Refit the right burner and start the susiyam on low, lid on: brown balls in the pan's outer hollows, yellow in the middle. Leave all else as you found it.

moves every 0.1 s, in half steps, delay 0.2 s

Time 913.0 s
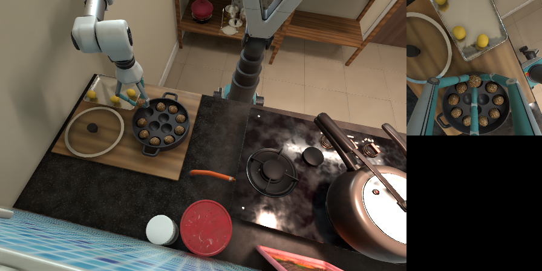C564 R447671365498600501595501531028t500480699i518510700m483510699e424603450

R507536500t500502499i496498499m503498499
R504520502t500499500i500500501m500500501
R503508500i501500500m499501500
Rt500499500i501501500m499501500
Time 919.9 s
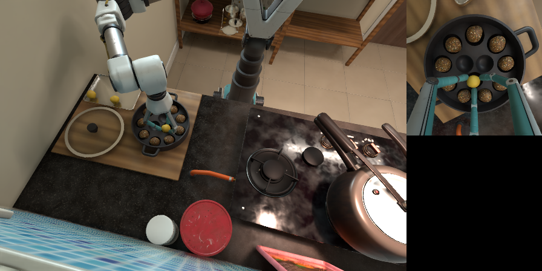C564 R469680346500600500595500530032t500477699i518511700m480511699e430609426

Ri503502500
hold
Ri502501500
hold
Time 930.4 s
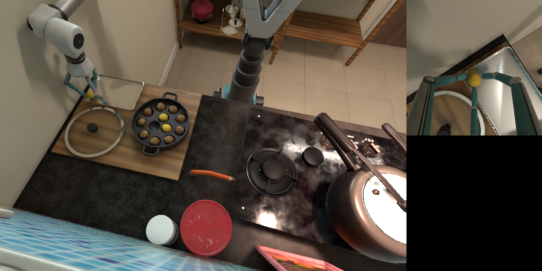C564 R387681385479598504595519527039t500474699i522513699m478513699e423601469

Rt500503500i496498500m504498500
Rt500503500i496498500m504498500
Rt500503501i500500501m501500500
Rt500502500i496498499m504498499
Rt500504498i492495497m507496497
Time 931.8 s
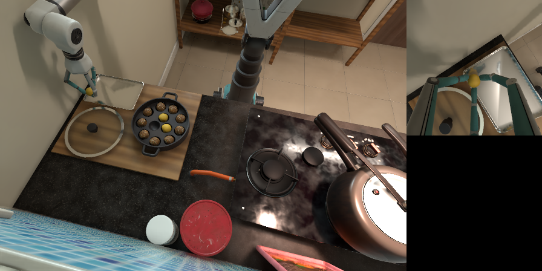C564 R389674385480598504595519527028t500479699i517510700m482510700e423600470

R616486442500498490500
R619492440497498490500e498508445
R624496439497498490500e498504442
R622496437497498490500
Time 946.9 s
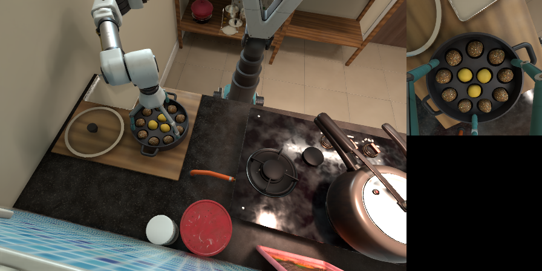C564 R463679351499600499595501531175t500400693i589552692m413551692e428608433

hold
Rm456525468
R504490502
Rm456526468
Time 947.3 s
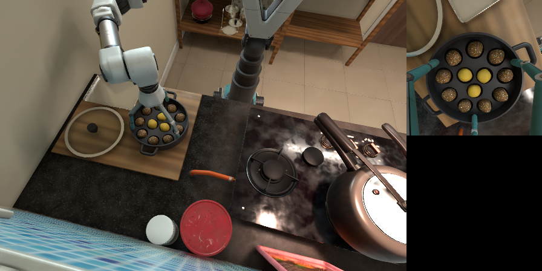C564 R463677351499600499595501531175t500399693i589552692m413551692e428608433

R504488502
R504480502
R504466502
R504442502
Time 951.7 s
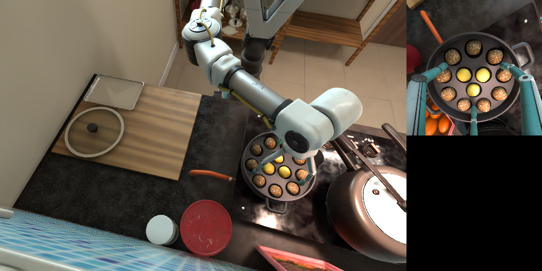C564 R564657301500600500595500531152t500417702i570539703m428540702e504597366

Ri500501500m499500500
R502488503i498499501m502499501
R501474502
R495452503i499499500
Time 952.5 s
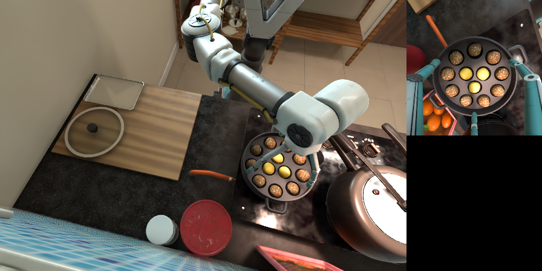C564 R561649301500600500595500530175t500402698i585549698m415549699e502593367

R371490536t500510500i491495500m510495500
R365496538t500511500i491495500m509495500
R363500539t500512500i491495500m509495500
R363500539t500511500i491495500m509495500
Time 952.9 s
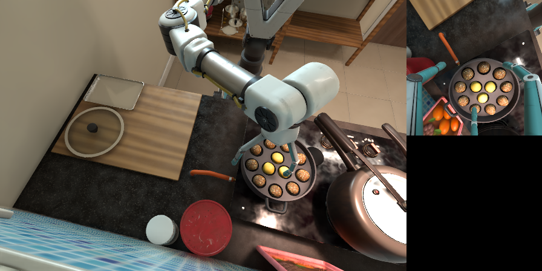C564 R545646306500600499595500530154t500416700i572542700m429541700e489593370

R361502540t500511500i491495500m509495500
R361504540t500511500i491495500m509495500
R363508539t500511500i491494500m509494500
R363510539t500511500i491494500m509494500
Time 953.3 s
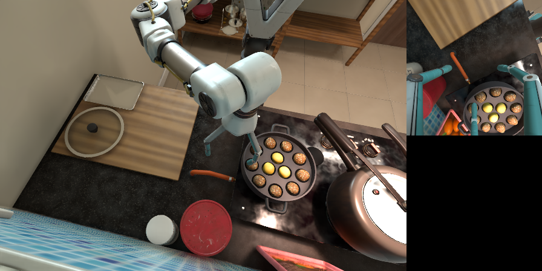C564 R522646312500600499595500530125t500432700i560535700m440535700e470595379

R363514539t500511500i490494500m509494500
R363516539t500512500i490495500m510495500
R363518539t500512500i490495500m510495500
R365518538t500512500i490494500m510494500
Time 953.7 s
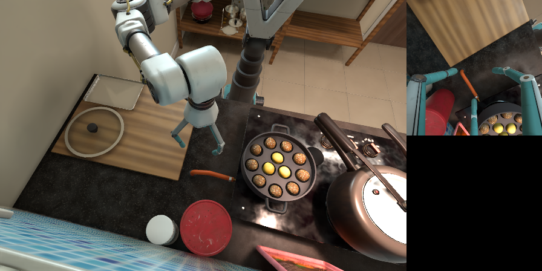C564 R497649319500600500595500530092t500449700i547527700m454526700e452597393

R365518538t500512500i490494500m510494500
R365518538t500512500i490494500m511494500
R363518539t500505500i489494500m510494500
R363518539t500504500i495497500m505497500
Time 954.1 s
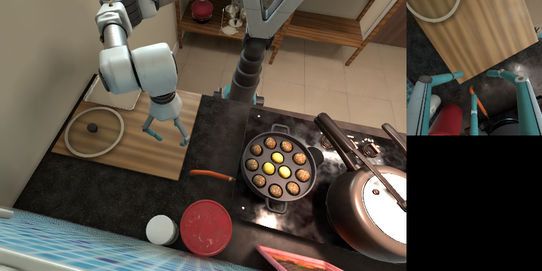C564 R477652324500600500595500530065t500464700i535520700m465520700e444599402

R362520537m502499499
R363520536t500508498i494496498m507496498
R365520538t500501500i498499500m501499500
R363518539t500498500
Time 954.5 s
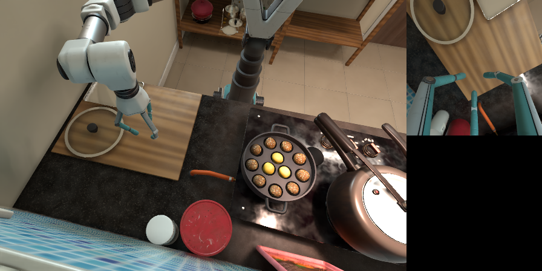C564 R455655330500600500595500530050t500470700i528516700m473516699e436601414

R363518539
R363518539m499501500
R365520538
R365518538
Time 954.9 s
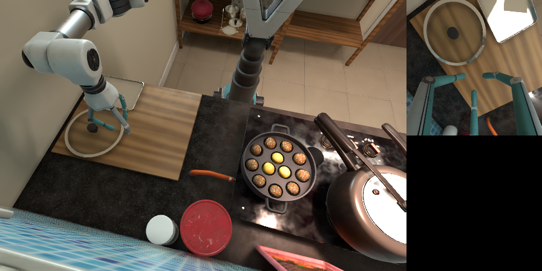C564 R429659336500600500595500531048t500469699i526515700m474515700e430602425

R365518538
R378522535
R400532529
R430538523
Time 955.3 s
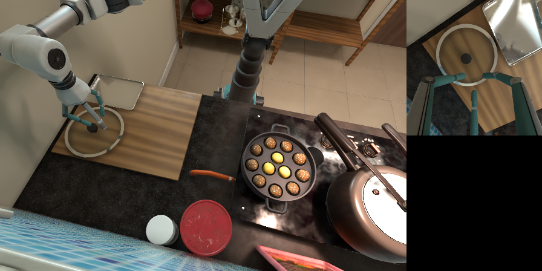C564 R407663342501600500595499530048t500469699i526515700m474515699e429602429

R460540513
R485530506
R498518504
hold
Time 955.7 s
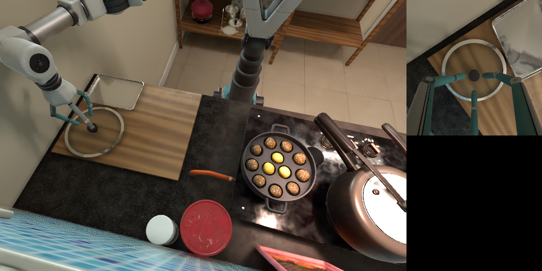C564 R398670345500600500595500531048t500469699i526515700m474515699e429604429

hold
hold
hold
R504504502e502498496
R504516502
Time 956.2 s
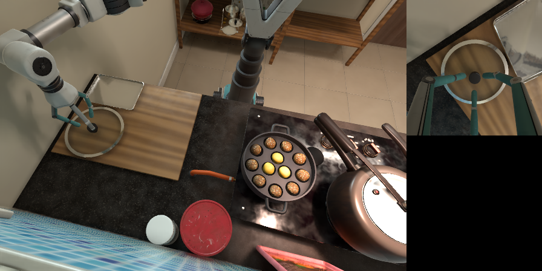C564 R398671345500600500595500530048t500469699i526515700m474515699e429604430

R504530499
R504540499
R506540501
R504532502t500502500i497498500m502499500
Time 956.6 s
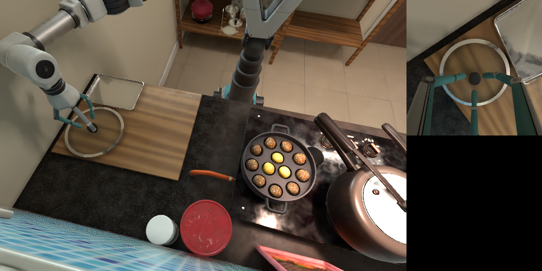C564 R398675344500600500595500530048t500469699i526515700m474515699e429605429

R504518502t500504500i495497500m504498500
R504508502t500504500i495497500m504498500
Rt500504500i495497500m504498500
Rt500504500i495497500m504497500
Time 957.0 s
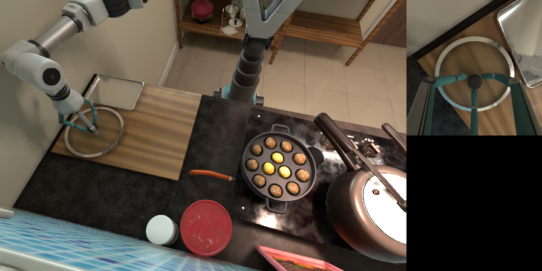C564 R398680344500600500595500530040t500473699i522513700m477513699e429606430

Rt500504500i499499499m504497500
Rt500504500i500500499m504498500
Rt500504501m500501500
Rt500506498i489494497m510495497
Rt500519493i471484489m527484489
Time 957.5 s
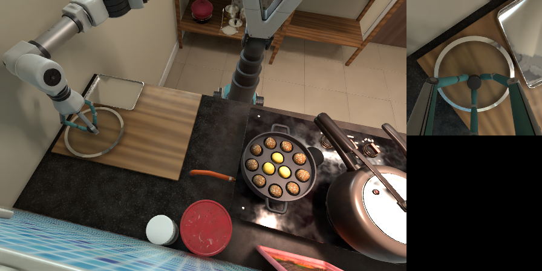C564 R398680344500600500595500530033t500478700i521512699m480512700e429606430

Rt500530487i459477480m540476480
Rt500524491i467482485m533480485
hold
R504486502t500522492
R504472502
R510444500
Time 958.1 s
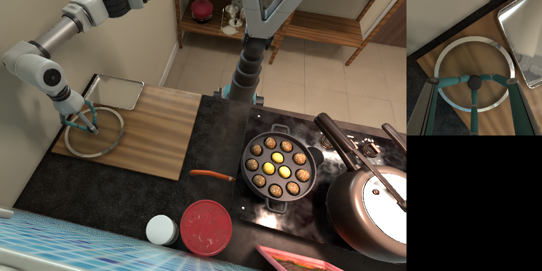C564 R398680344500600500595500530029t500481698i518510699m481511699e429606430

R523414498t500524491i465481484m535479483
R550400491t500528489i461479481m540477480
R582406481t500531487i457476478m544475477
R609424474t500532486i455475476m546473475
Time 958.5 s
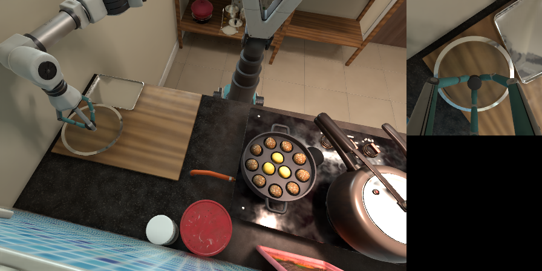C564 R401670344500600500595500530029t500481698i518510699m481511699e428603430

R628442470
R634452468t500531487
R639456467
R639458467
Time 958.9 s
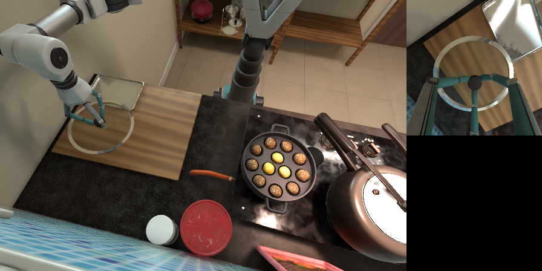C564 R419660339499600500595501530028t500482697i518511699m481512699e429601427

R639458467e521488453
R639460467
R639460467
R639460467
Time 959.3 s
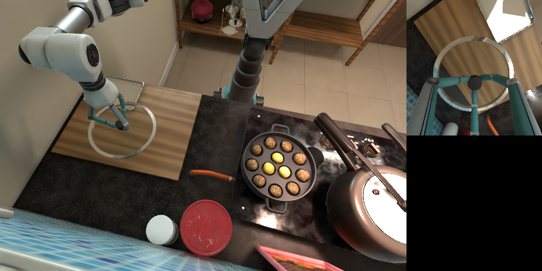C564 R441654333499600500595501530028t500482697i518511699m481512699e432599420

R639460467
R637460469
R639460467
R639462467
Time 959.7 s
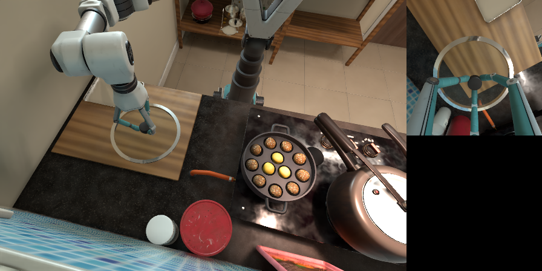C564 R460649328499600500595501530028t500482697i518511699m481512699e436598413

R640464469e554474434
R642470468e558466437
R642474468t500531488i454476476m546473474e566466434
R640478466
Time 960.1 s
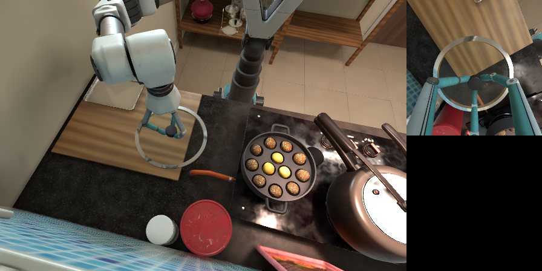C564 R482643322500600500595500530028t500482697i518511699m481512699e445596401

R640482466
R642486468
R642490468
R642492468499500498500
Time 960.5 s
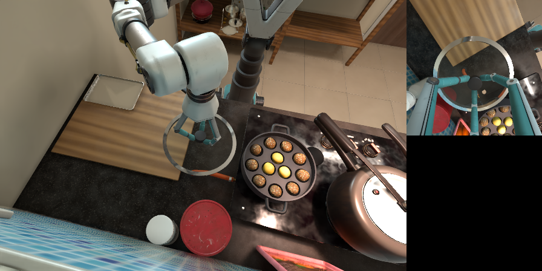C564 R505641316500600500595500530028t500482697i517511699m481512699e456591389

R642494468
R643494467
R643494467
R640496466
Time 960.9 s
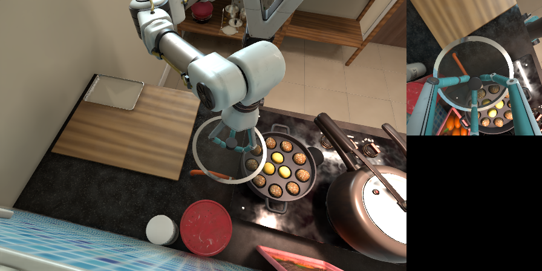C564 R530640309500600500595500530028t500482697i517511699m481511699e476589376

R639496467
R628496470
R613498476
R583504482
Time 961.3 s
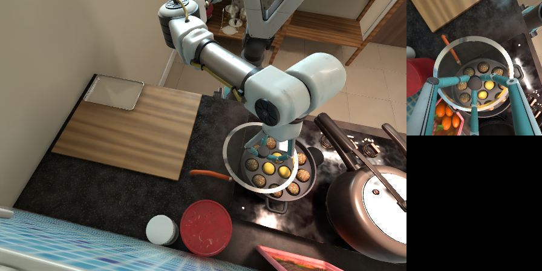C564 R552640303500600501595500530028t500482697i517511699m481511699e495587369

R552514490t500530488m546474474
R527516496
hold
R504502502
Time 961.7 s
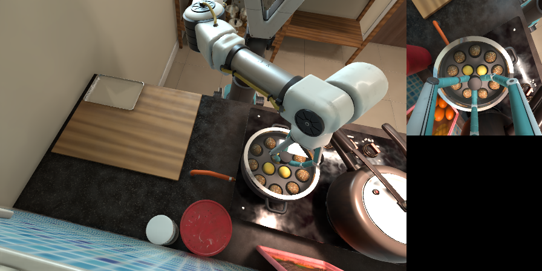C564 R563642301500600500595500530028t500482697i517511699m481512699e505587367

hold
hold
Rt500530489i454475475m547474474
hold
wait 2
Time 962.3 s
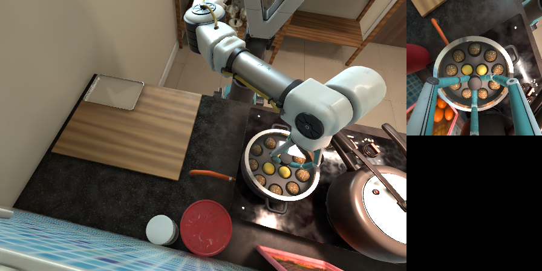C564 R563643300500600500595500530028t500482697i517511699m481512699e506588367

hold
R501504504500500497500
R499512506504500495500
R498520504
R500522503502500496500t500523492i464481483m537480482
R501516502t500508498i487493496m513493496
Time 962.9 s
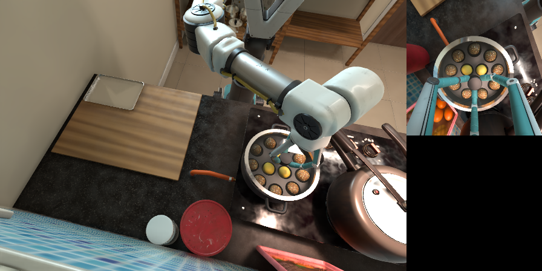C564 R563644301501600500595499530028t500481698i517511699m481512699e505589367

R502508503t500499500i501500500m499500500
Rt500499500i501501500m499501500
Rt500499500i501501500m499501500
Rt500498500i501501500m499501500
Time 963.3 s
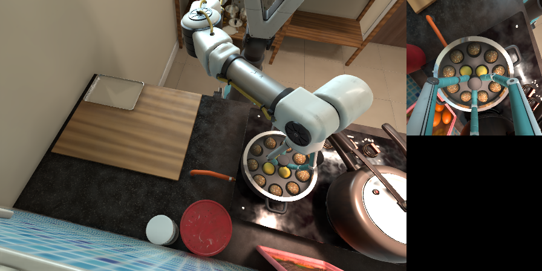C564 R563647301503600501595496530032t500479698i519512699m479512700e504591367

Rt500494500i505503500m496502500
Rt500491501i507503500m494503500
hold
Rm498501500
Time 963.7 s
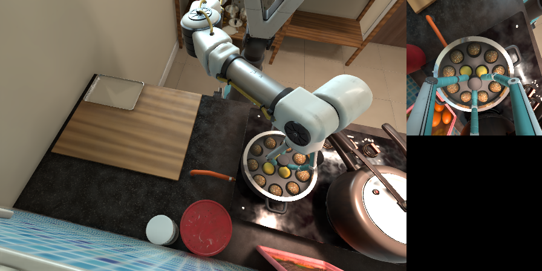C564 R563647301503600501595496530041t500475698i523514699m476514700e504591367

R502496503t500497501i502501500m498501500
R502482503t500495501i504502500m497501500
R499466506500498500500t500496500
R493452515500492500500m498501500
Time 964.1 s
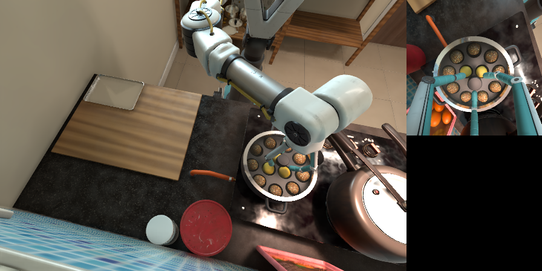C564 R563647301503600501595496530052t500468700i528516700m472517700e504591367

R486450529500484500500
R475464547500472500500
R465478562499462498500
R456488573499454498500
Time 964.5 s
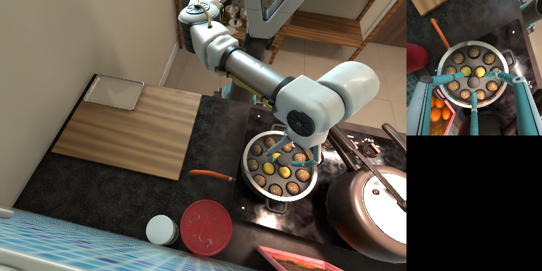C564 R561640304503600502593496537058t500465699i531518699m470518700e500588368

R454492577499450498500e411500527
R454494580500448500500e414490532
R456496580500450500500e420490532
R465498582500450500500
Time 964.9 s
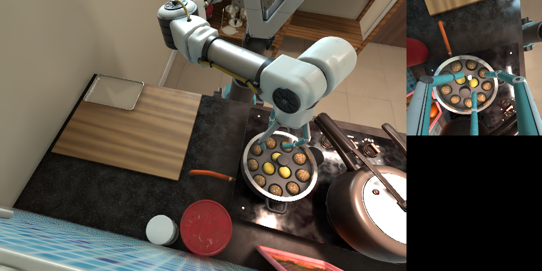C564 R555639314504600501582496557058t500465699i531518699m470518700e489588371

R474500585500450500500
R490504586500450500500
R501506588500450500500
R518508590500450500500
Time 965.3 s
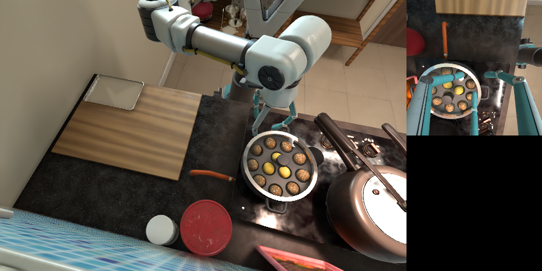C564 R549639329503600501560497580058t500465699i531518699m470518700e475588377

R532510593500448500500
R548514596500448500500
R562518598500448500500
R572520601500450500500
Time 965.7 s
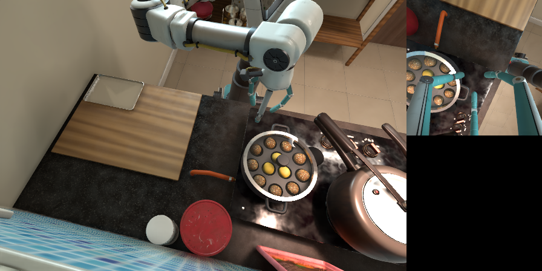C564 R552641344503600501534498594058t500465699i531518699m470518700e472589378

R579522601499450498500
R585522594499450498500
R590522585499450498500
R597522571500450500500
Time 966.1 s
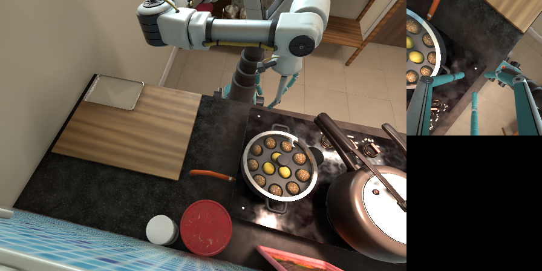C564 R562644358503600501510498599058t500465699i531518699m470518700e476591376

R602524557500450500500
R611524539499450498500
R618526524499450498500
R627526505499450498500
